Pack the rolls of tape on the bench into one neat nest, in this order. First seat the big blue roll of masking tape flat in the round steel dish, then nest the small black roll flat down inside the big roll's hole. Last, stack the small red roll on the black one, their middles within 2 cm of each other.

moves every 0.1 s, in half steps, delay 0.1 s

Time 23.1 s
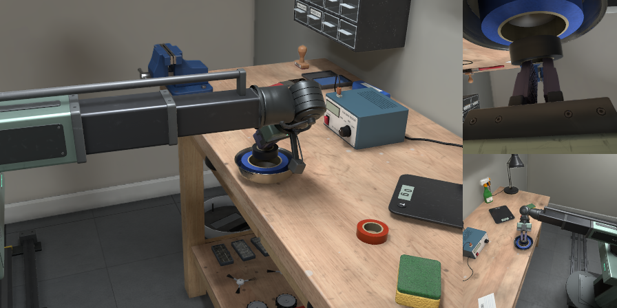C527 R516632530461571559416500445012e511597494

R500542500e500542500
R500532500e500532500
R500516500e500516500
hold
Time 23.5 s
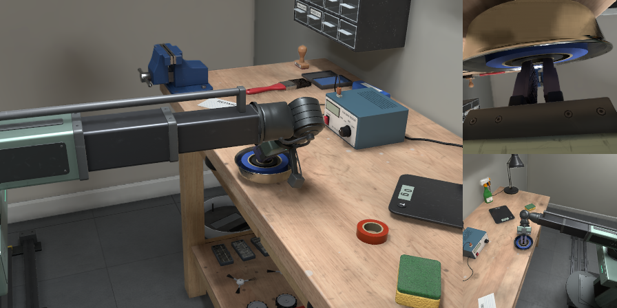C527 R516640530461571559416500445012e511606494

hold
R500500500500500500494
R500500500500500500494
R500500500500500500494
hold
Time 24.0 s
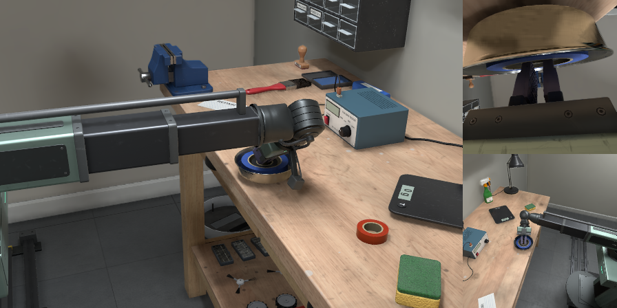C527 R516641530461571559416500445011e511606494

R500500500500500500495
R500500500500500500495
hold
hold
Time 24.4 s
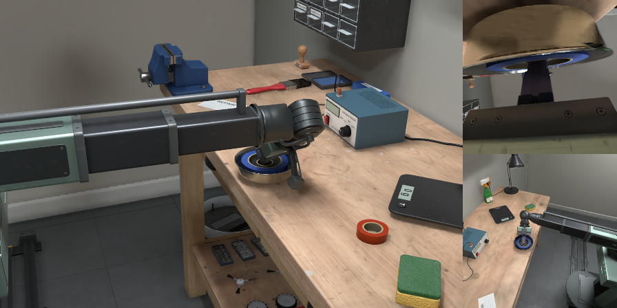C527 R516641530461571559416500445000e511606494

R500496500
R500484500e500484500
R500468500e500468500
R500456500e503460499
R500454500e503456499
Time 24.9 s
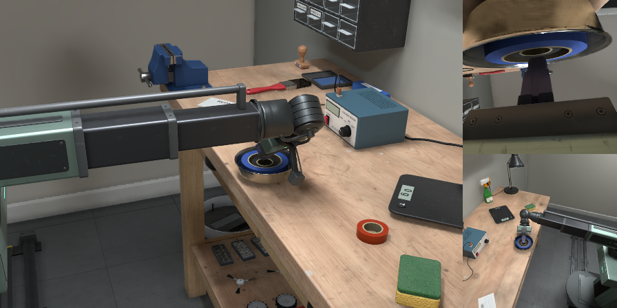C527 R516637530461571559416500445000e511603494

R501462498e500462500
R500478500e500478500
R500494500
hold
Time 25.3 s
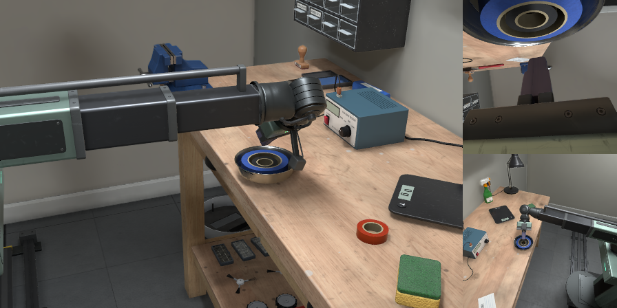C527 R516629530461571559416500445000e511595494

hold
hold
R510506489496500498540
R522512473491500496540
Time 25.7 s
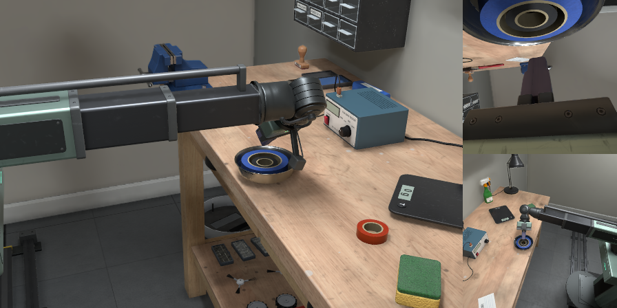C527 R516629530462571559416500445000e511595494

R540522448485500490540
R557530428478500485540
R564532418475500483540
R568530415473500483540
